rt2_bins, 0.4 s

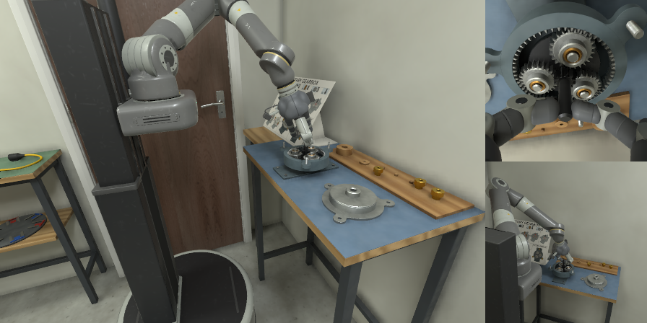R 515 -59 94, 36 -5 -93, 23 97 3, 9, tips 0 -18 158, 30 108 171, 0 14 160, -30 100 175. Camera 176 -758 372, 15 90 -41, 98 -19 -7

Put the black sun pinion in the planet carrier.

0 127 128 121 128 128 128 255 128 128 128 128 128 128 128 128 128 128 128 128
